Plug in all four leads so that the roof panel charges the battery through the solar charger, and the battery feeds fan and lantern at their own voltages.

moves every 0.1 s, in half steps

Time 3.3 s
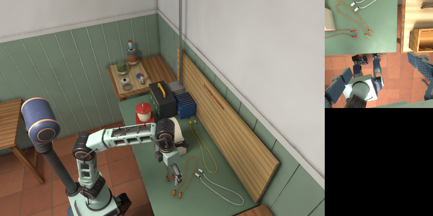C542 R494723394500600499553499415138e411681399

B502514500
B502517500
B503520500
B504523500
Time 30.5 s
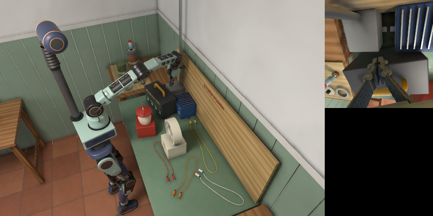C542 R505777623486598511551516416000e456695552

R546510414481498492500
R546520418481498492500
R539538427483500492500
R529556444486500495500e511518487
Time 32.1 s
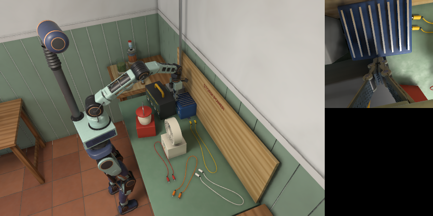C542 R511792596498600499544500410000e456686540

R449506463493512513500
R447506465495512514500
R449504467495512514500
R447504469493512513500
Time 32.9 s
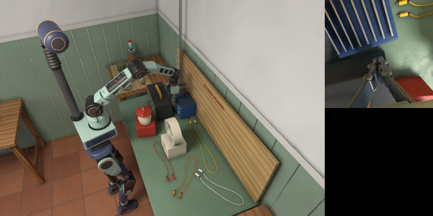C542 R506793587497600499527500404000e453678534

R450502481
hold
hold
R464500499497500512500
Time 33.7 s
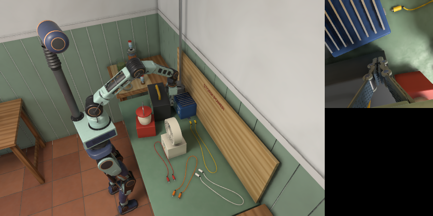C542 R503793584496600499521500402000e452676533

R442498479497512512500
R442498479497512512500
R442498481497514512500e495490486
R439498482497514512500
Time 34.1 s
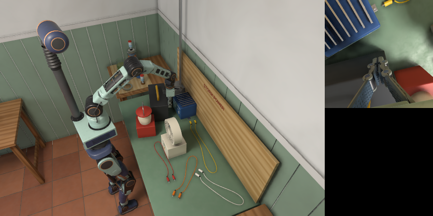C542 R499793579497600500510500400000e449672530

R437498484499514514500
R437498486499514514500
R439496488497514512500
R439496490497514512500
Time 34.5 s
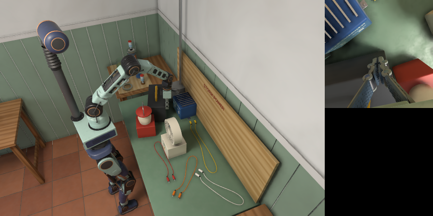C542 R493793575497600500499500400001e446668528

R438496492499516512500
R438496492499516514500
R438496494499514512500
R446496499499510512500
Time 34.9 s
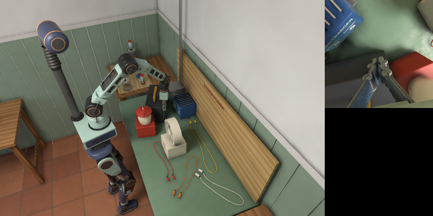C542 R488793572497600501489500401001e443664527

R457496506
hold
hold
R494490518503500508500
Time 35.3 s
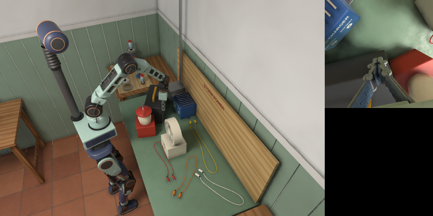C542 R487794571495600500487500401000e443664527

R518484528
R533472557506500505500
R537472576506500503500
R525474595508502501500
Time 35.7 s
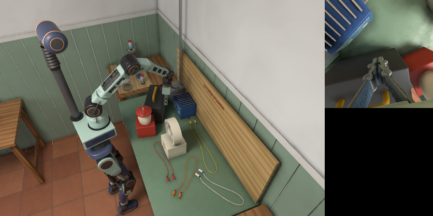C542 R493788585492600504487503401000e446669531

R516474604508502499500
R512478606508500499500
R512486608508500499500e514536545
R512494610508500499500e515544550
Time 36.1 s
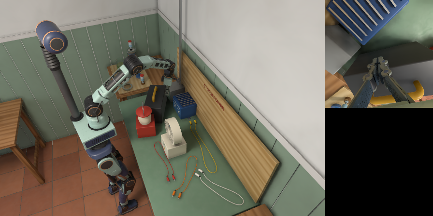C542 R496784608492599510487508401000e449675541

R510504607508500499500e513550555
R509522597506500499500e511556555
R508538583506502497500
R505546555
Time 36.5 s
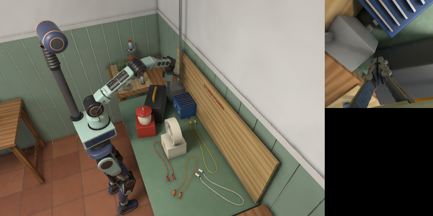C542 R497789628493599513486512402000e452688553

R500544526504500498500
R491528509
R480512504
R476504504
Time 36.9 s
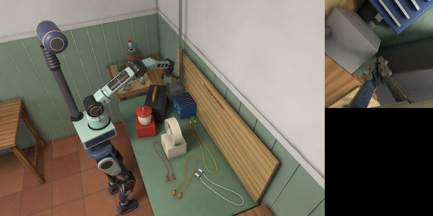C542 R495795631494599515486514402000e452691556

R476506504
R465508511500494504500
R454508518500490504500
R446510523499486506500
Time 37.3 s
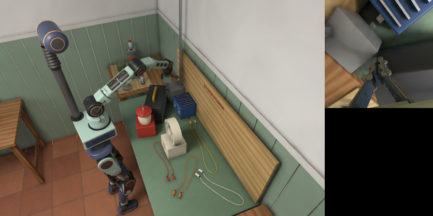C542 R495794631497599515489515402000e451689556

R439510529499484508500
R433510532499482510500
R429510532499482512500
R425508531499482512500
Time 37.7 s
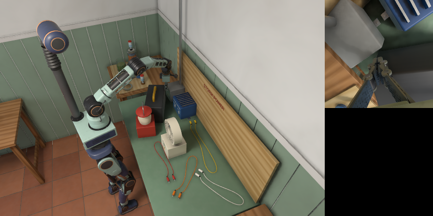C542 R492795634497599514498514401000e449689558

R423508531499482512500
R423506527501480512500
R423506525501480514500
R422506523499480514500
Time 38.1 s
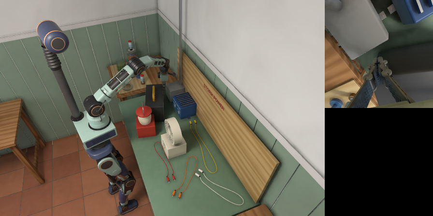C542 R488795638496599513507514401000e448689560

R424504521499482512500
R424504517499482512500
R424502515499480514500
R426502513499480514500
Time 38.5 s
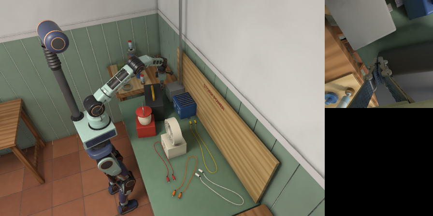C542 R482796641494599513516514402000e447689562

R427502511497480512500
R427500509497482512500
R427500509497482514500
R427500505499480514500
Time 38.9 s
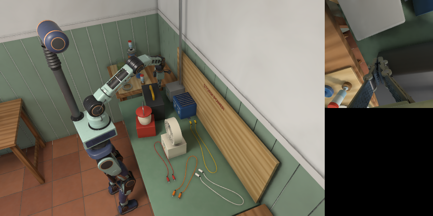C542 R477796644493599512525513404000e446690563

R429498504499480512500
R429498504497482510500
R434498502497484510500
R442496497
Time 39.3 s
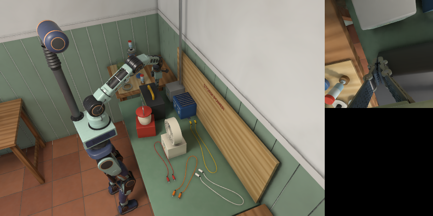C542 R472796646492599511533513407000e445689565

R452496494497492512500
hold
hold
hold
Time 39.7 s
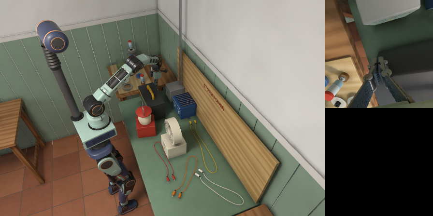C542 R470796646491599511535514407000e445689565

R494496499
R516494503497496510524e517544508
R531488493497494506500e518532498
R541486470498494502500
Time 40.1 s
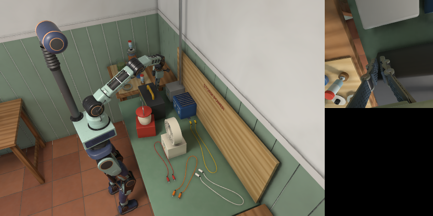C542 R474795645487599509537513408015e447695565

R545486446498488500500
R553490425498484498500
R560496413498480498500
R561498409498478500500
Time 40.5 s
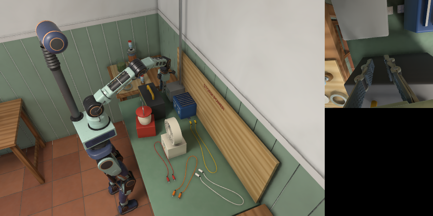C542 R486793629487599506549512414030e452691556

R555498409498478500500
R551496406498476498500e524488440
R549494404498474498500
R547494402498474498500
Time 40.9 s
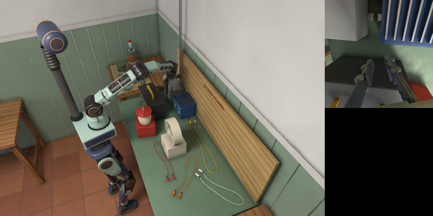C542 R497792610487599504562511423030e457689543

R543494404498474498500
R543494402498472498500
R543496402500470498500
R543498400500470498500
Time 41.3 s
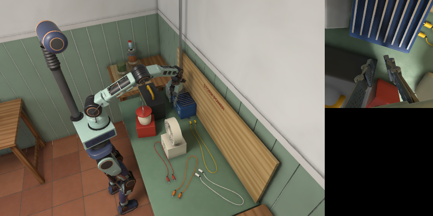C542 R507791586489599501579509440030e459686530

R541498401498470498500e511502443
R541498401498468500500
R543502402498468500500
R545506404498468498500
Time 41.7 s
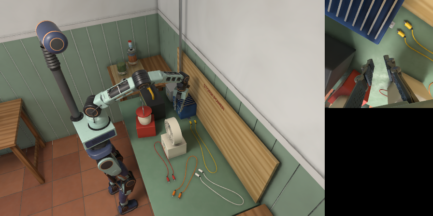C542 R516791567489599497590509458030e461686518

R547508404500468498500
R549508404500468498500
R547510402500466498500
R545514406500466498500
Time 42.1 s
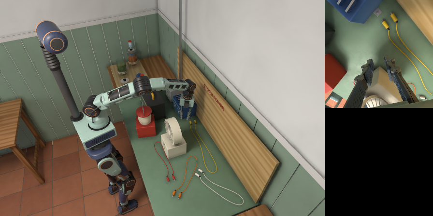C542 R527793544491600495598508484030e462690508

R545516404500466496500e507526450
R545516402500464496500e507528450
R543516400500464496500e504526454
R539520401500466498500e504532456
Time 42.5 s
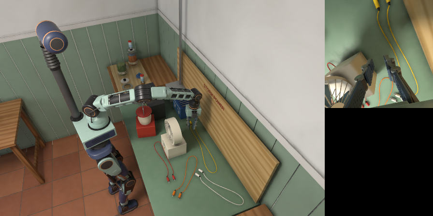C542 R537796522495600494599506511030e464696497

R535522401500466498500
R531522400500464496500
R528522398500464496500
R526524398500464498500
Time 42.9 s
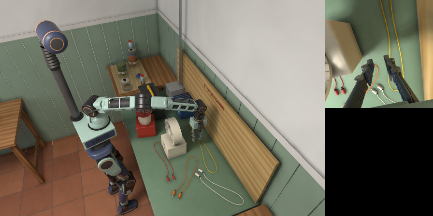C542 R544801500497600494593505537030e464703488

R523524400500466498500
R518526397500466496500
R514526397502464496500
R513528399502464496500
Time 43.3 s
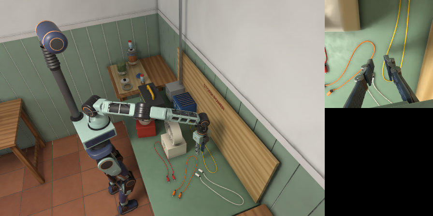C542 R547807478500600495580503560030e463712479

R511530401502464496500
R507530402502466498500
R503524420502472498500
R503520442500478498500
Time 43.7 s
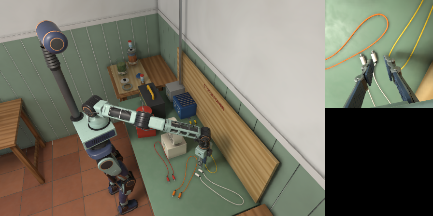C542 R549813459502600498564500577030e462723474

R503510470
hold
hold
hold
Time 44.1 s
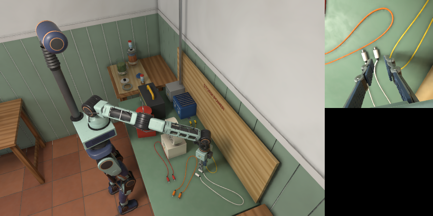C542 R549814456502600497562501579030e463727475

hold
hold
R490516501500494500500
R482534502502490498500
R484550503502492498500
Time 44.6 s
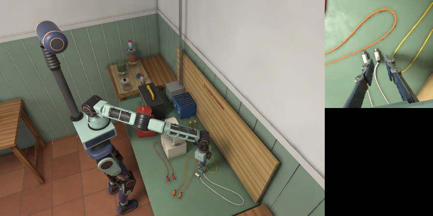C542 R547817457503600498559500581030e461725472

R490556501500496500500e497530490
R496548502
R498532498
R500516498
